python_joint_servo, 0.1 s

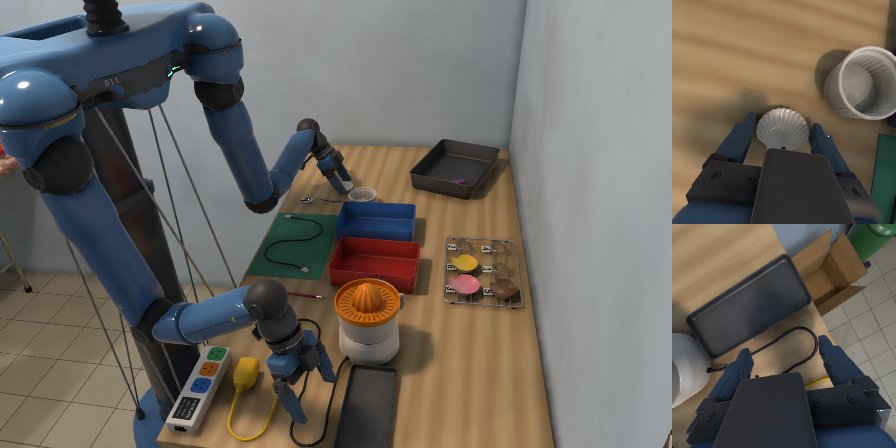R joints -8 11 111 -3 -103 7, 546 -160 880, 34 0 -94, 0 -100 0, 94. L joints 96 9 101 28 -101 -69, 135 653 824, 44 16 -88, 34 -94 0, 77. Torso joints 636. Base. Camera 968 -679 1700, -46 70 -55, 86 51 -7
right.servo_j([-0.142, 0.192, 1.945, -0.052, -1.791, 0.121])
right.gripper.move(0.094)
left.servo_j([1.681, 0.155, 1.765, 0.487, -1.765, -1.196])
left.gripper.move(0.077)
torso.move(0.636)
base.move(0.000, 0.000, 0.000)

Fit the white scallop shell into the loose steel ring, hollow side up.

left.servo_j([1.680, 0.154, 1.765, 0.486, -1.764, -1.195])
left.gripper.move(0.083)
